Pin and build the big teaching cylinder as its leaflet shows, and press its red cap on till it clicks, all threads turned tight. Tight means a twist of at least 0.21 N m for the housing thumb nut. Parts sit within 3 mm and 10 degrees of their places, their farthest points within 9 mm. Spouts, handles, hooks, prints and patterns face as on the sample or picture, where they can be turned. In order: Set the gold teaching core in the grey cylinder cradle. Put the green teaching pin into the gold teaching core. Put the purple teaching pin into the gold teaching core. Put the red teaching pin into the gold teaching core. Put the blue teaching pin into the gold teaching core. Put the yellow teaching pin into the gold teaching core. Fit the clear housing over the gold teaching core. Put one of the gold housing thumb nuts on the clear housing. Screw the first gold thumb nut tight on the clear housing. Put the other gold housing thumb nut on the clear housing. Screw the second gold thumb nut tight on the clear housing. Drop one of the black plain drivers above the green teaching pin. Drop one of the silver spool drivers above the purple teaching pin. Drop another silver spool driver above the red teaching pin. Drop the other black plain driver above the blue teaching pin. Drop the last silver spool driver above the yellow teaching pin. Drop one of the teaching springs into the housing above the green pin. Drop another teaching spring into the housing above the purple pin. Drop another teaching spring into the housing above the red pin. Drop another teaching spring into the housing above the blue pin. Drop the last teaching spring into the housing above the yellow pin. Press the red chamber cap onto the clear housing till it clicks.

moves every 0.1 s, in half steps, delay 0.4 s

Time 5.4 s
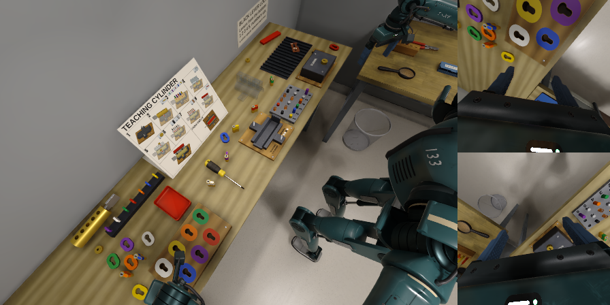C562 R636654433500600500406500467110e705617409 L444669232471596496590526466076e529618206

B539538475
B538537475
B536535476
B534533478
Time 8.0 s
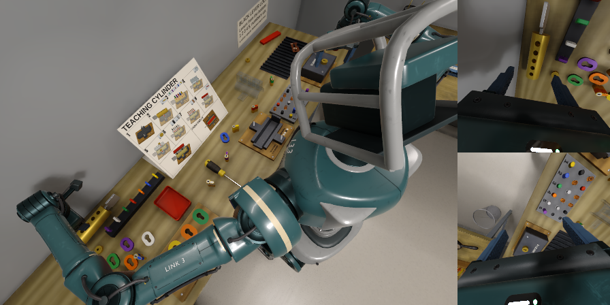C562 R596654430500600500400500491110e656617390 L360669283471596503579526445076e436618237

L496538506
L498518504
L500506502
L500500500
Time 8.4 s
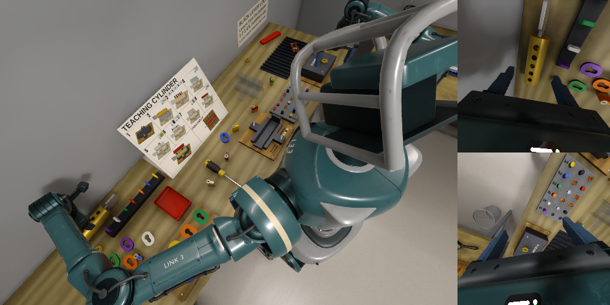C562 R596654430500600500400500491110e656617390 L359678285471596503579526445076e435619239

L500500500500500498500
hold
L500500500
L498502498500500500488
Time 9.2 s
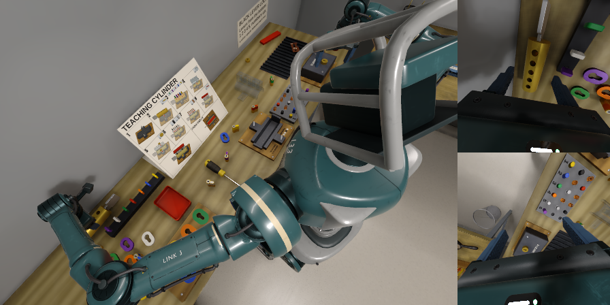C562 R596654430500600500400500491110e656617390 L358684286471596503579525445076e434620241

L488534496
L490532498
L490534500
L490536500
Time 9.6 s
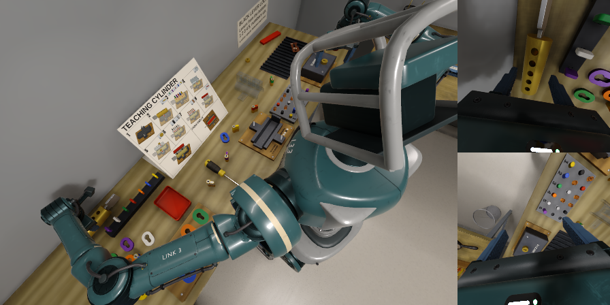C562 R596654430500600500400500491110e656617390 L356688284471596503579526445064e434620242

L490536500
L490530502
L494518500
hold
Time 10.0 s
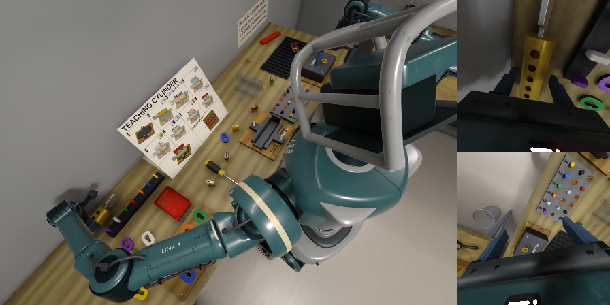C562 R596654430500600500400500491110e656617390 L354696284471596502579526445064e432622246

hold
L500498500500498500460
L500500502500498500460
L500500502500500500460
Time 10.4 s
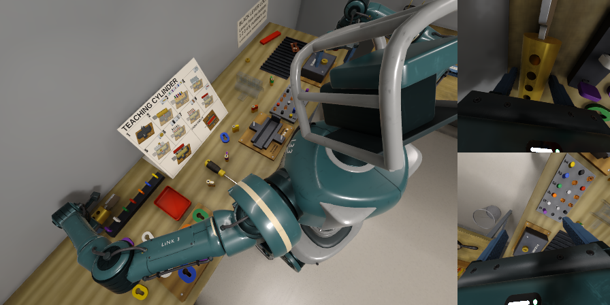C562 R596654430500600500400500491110e656617390 L352702284471596502579526445064e431624250

L500500500500500500460
L500500500500500500490
L500500500500500500490
L500500500500500500490
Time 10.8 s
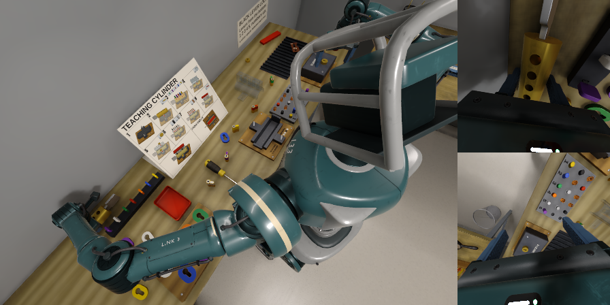C562 R596654430500600500400500491110e656617390 L352702284470596502580526446053e431624250

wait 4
L502486500
L504468500
L512432500
L524406500
L534388501502502500500
L542388505502508500500
L564410519500520500500
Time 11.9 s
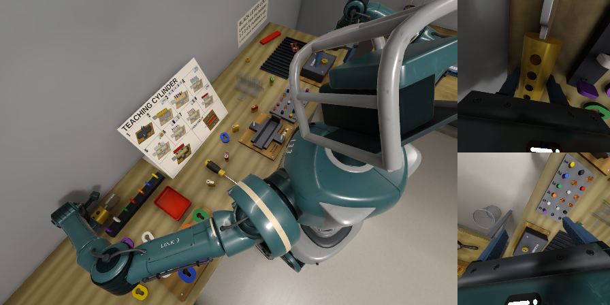C562 R595654430500600500400500491110e656617390 L353700284471596502580525445052e431623248

L585438534500534500500
L601464546502544500500
L605482550502550500500
L607494552500552500500
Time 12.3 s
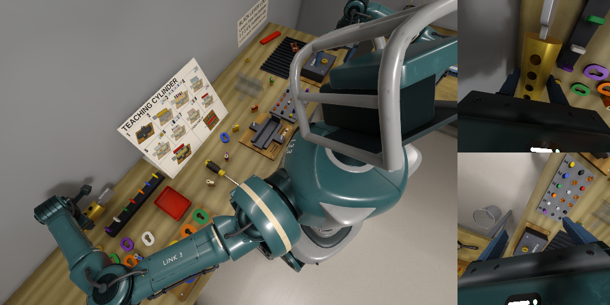C562 R595654430500600500400500491110e656617390 L359680284471596503579526444052e435620238

Re500498500 L611494554500554500500e520514474
L611494554502554500500
L609492552502554500500
L611494550502552498500
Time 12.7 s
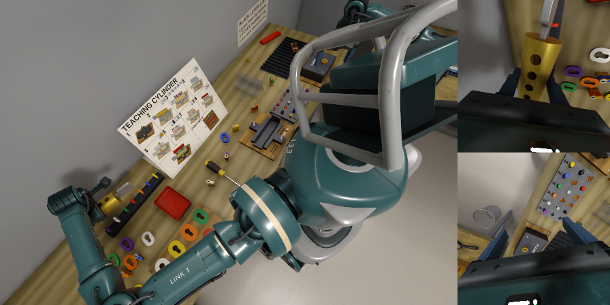C562 R595654430500600500400500491110e656617390 L378672291473596511560526424052e441621228

L611494552502552498500
L611494552502552500500
L611494552500554500500
L609494552500554500500
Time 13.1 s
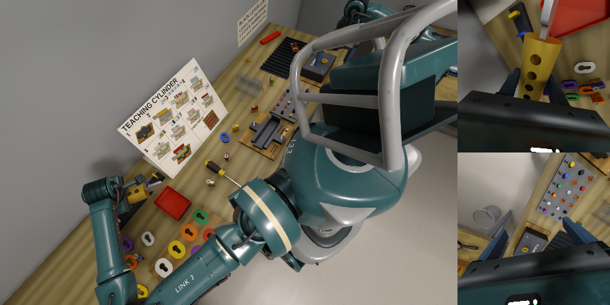C562 R595654430500600500400500491110e656616390 L400672302479596521527526407052e445623223

L609494554502554500500
L609496554502554500500
L607494556500554500500
L605494558500556498500e461478571
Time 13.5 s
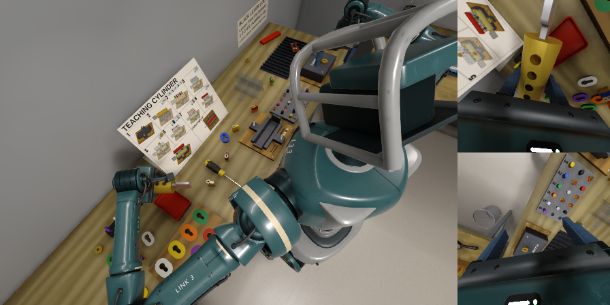C562 R595654430500600500400500491110e656616390 L420672311487595527496526404052e444622224

L605494558500556498500e462470583
L601494558502554500500
L599494558502554500500
L599494562502556500500
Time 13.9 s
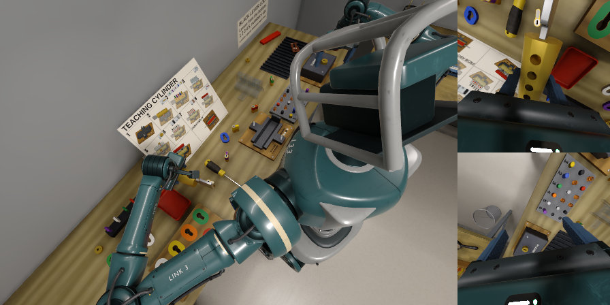C562 R595654430500600500400500491110e656616390 L445672324499596530455526414052e438620233

L597496564500556498500e482476628
L595496564500556500500e495478634
L595494566502558500500e507478634
L593494566502556498500e518486630
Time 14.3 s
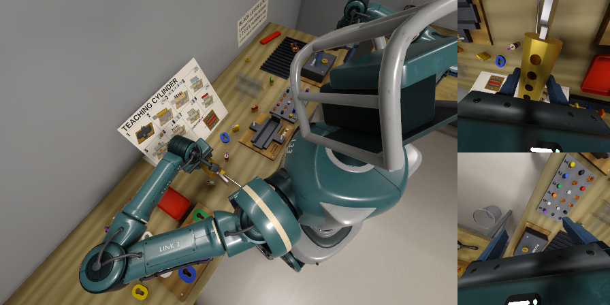C562 R595654430500600500400500491110e656616390 L467672336511595528425526439052e430614252

L591492568502556498500e528492627
L589494566502556500500e538500623
L589494568502556500500e550504621
L589496566500556500500e558510615
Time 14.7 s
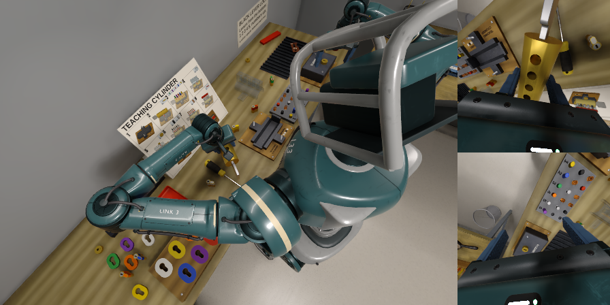C562 R595654430500600500400500491110e656616390 L487672349521596521407526475052e429610280

L589494568502556498500e568512609
L583502562502552498500e572514595
L575514557502548500500
L555528541500536500500
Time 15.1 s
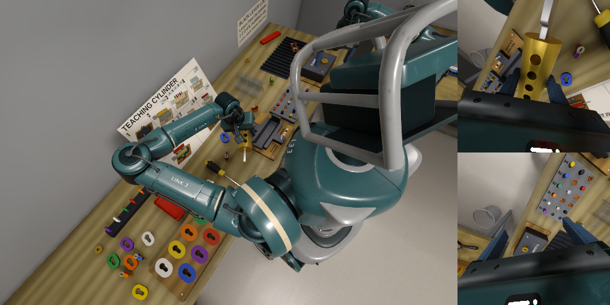C562 R595654430500600500400500491110e656616390 L507672363528596510405526515052e437610307

L530538523500520500500
L512542510502508500500
L502534504502502500500
L498518502
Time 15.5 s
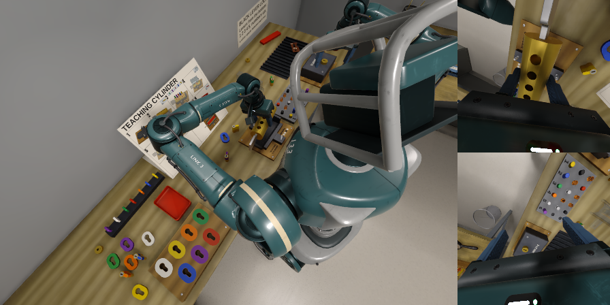C562 R596654430500600499400500491110e656617390 L525674376530595499418526551052e452613328

hold
hold
hold
hold
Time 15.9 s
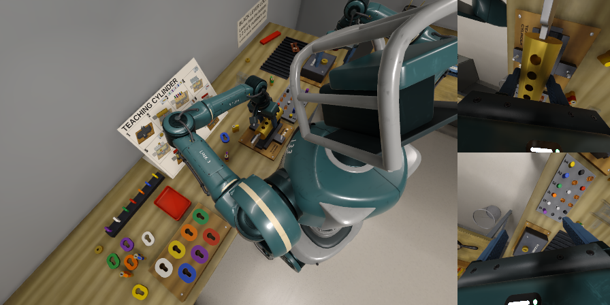C562 R595654430500600500400500491110e656617390 L529681380530595497423526559052e457619333

L498504500508498512500
L496514500514498524500
L498522500512500520500
L500524500
L500530498
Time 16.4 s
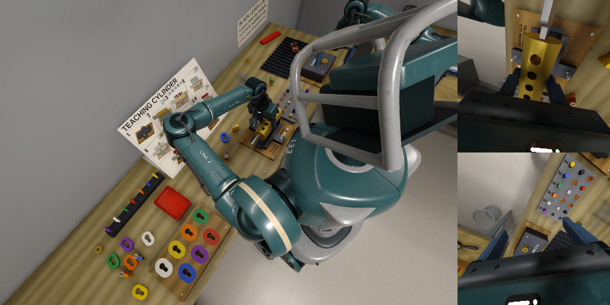C562 R595654430500600500400500491110e656617390 L529683380529596497423525558052e457619333

L500532498
L500528500
L500520500
L500512500
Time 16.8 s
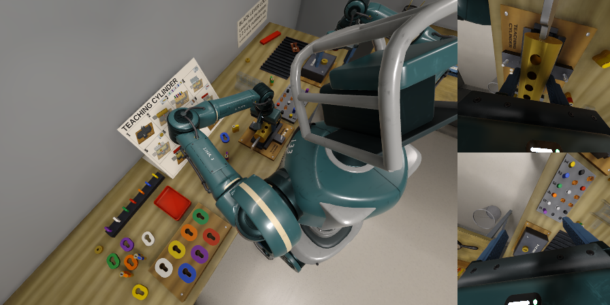C562 R596654430500600500400500491110e656617390 L529688380518598504420512559052e460617335

L500506500
L500502500
L500502498500500500510
L500502498500500500508
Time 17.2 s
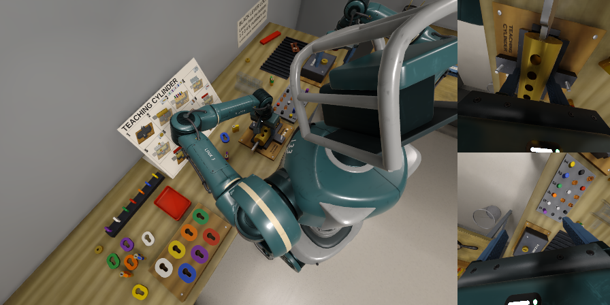C562 R596654430500600500400500491110e656617390 L529696380518598504420512559052e460621335

hold
hold
hold
hold
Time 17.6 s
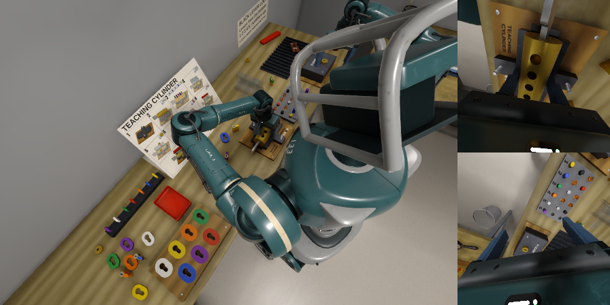C562 R596654430500600500400500491110e656617390 L529696380518598505420512559057e461621336

R490506498500500500460 L496488500
R476514494500498500460 L492470498
R454526487500496500460 L488440498
R436538481500496500460 L484416496
R424546477500496500460 L476402492500506502500
R420550477500494500460 L466404487502516506530
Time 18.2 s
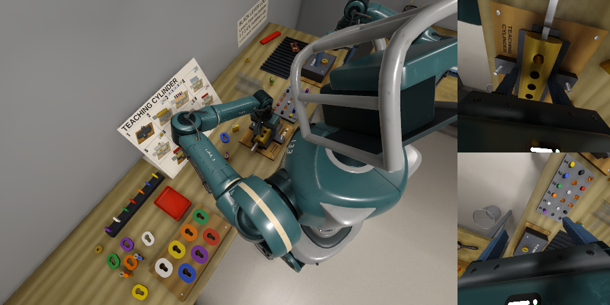C562 R595654430500600500400500491109e656617390 L529696380518598505420512559060e460621335

R418548478500494500460 L446416481504534514500e473442466
R418548478500496502460e441486541 L425432473506552520500e465450457
R424548477500496502466 L413450468508564524500e463460451
R432550479500496502500 L409460466510572526500
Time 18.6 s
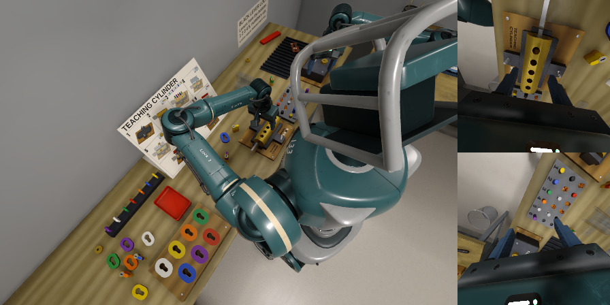C562 R585660427500600500401500488078e650613396 L526683379518598505420512559060e457613332

R456540489 L409464468511574528500
R482530494 L409466468509574528500
R496516498 L409464468509574528500
R498506500 L409464470511574528500
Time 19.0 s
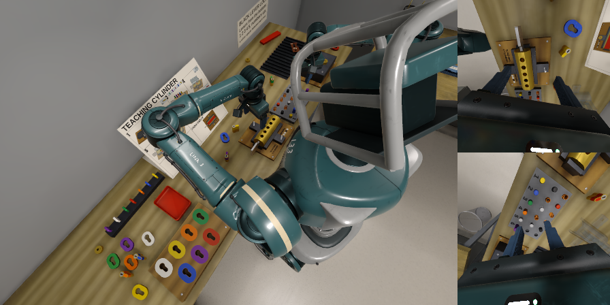C562 R568671423500600500401500485042e638610404 L513666375509599505440501580086e450602323

L411464470511574528500
L413464470511574528500
L413462470511574528500e468504391
L415464472510574526500e476508386
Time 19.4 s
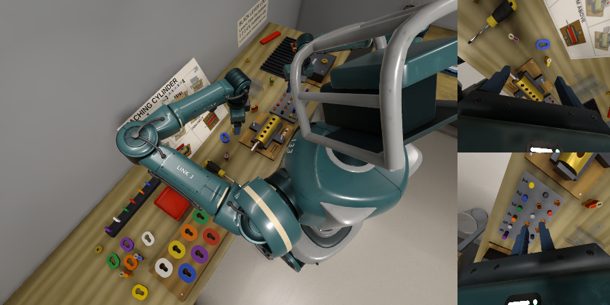C562 R560679420500600500401500484021e633610408 L492657367492599514497486599090e441598309

L413464472509574528500e480520382
L415464472509574528500
L417464472511574528500
L423464471510568526500
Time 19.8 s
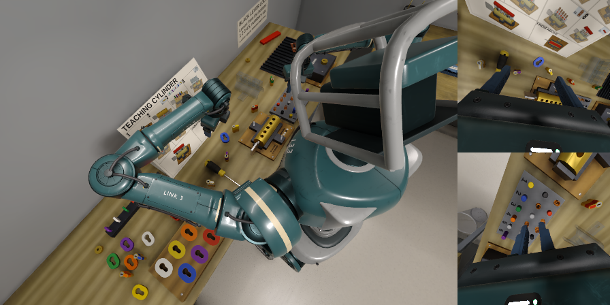C562 R560679421500600500401500483021e633610408 L476651361485595527544482588090e432599288

L442474477508552520500
L462482487504536514500
L482492494502520508500
hold
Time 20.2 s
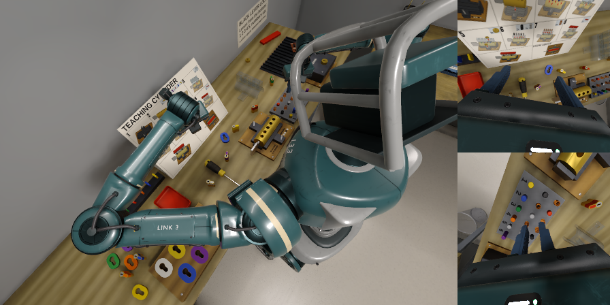C562 R560679421500600500401500483021e633610408 L458643355485589543585489551090e430604264

hold
hold
hold
R510498496
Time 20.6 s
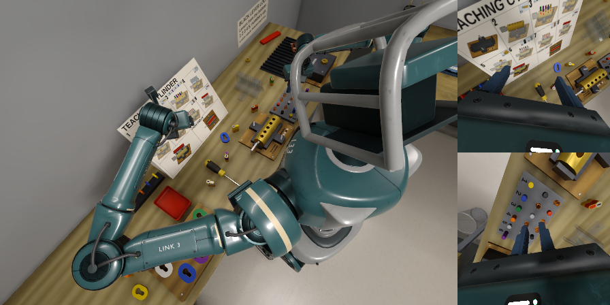C562 R560679421500600500401500483021e633610408 L447638351490585552598499519090e431609253

R520500492500498500500
R538526483
R548556479
R536562485
R518548494
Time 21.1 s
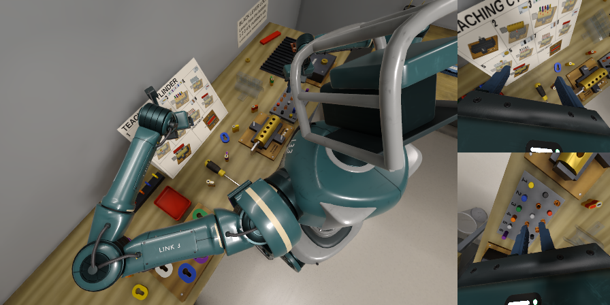C562 R560679421500600500401500483021e633610407 L446638351491585552598500518090e431609253

R504524498
hold
hold
R506510498500500498500
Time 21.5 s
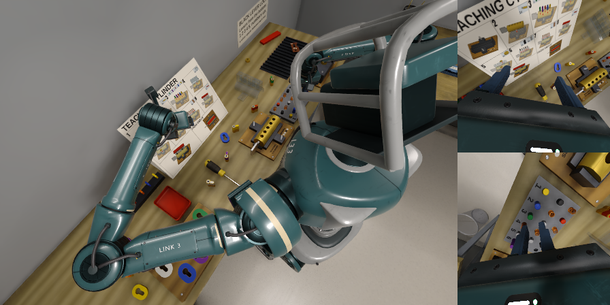C562 R569687417500600500402500483021e640615404 L447638351491585552598500518090e431609253

R508520498
R506526498498500498500
R502526500
R500522500
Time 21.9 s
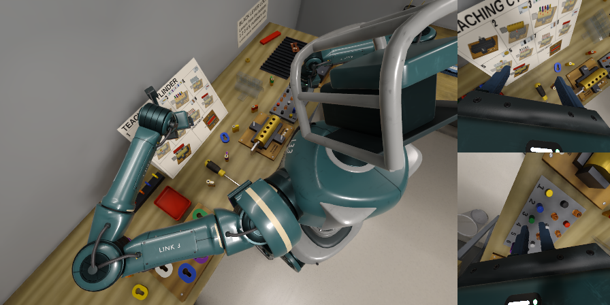C562 R569690416500600500402500483021e640616404 L446638351491585552598500518090e431609253

R500518500
R500518500e492496504
R500520500
R500514502
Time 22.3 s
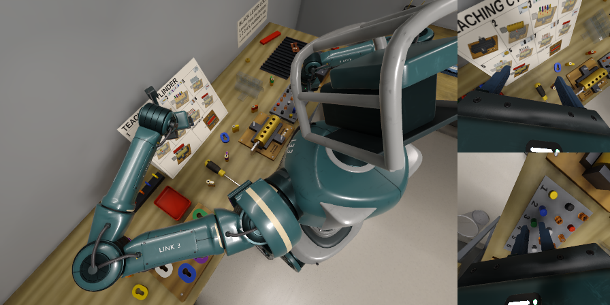C562 R570694416501600499402501482021e640617404 L446638351491585552598500518090e431609253

R500510500
R500504500
hold
hold
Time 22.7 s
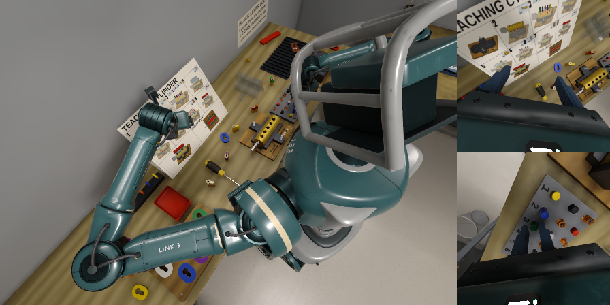C562 R570698416501600499402501482021e639617405 L446638351491585552598500518090e431609253

R500500500500500500479
hold
hold
hold
hold
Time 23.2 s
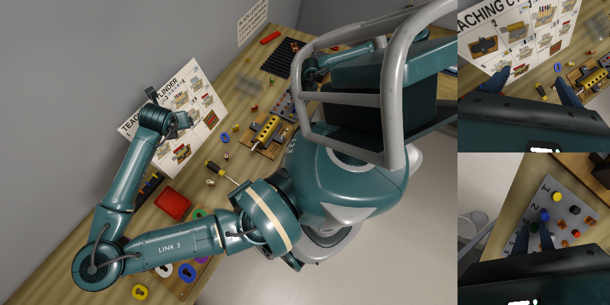C562 R570700416501600499402501482021e638617405 L446638351491585552598500518090e431609253

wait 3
R500486500
R500468500
R500442500
R498422494
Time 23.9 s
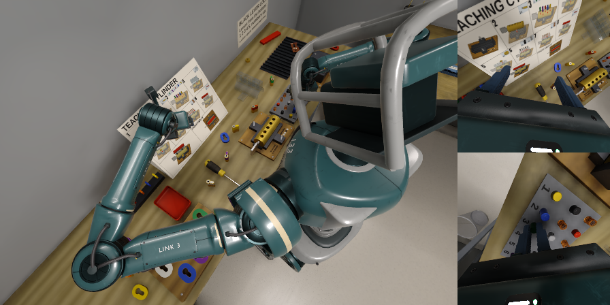C562 R570700416501600499402501482012e638617405 L446638351491585552598500518090e431609253

R482418478
R459430457
R437456439e448468527
R425484425500500500500
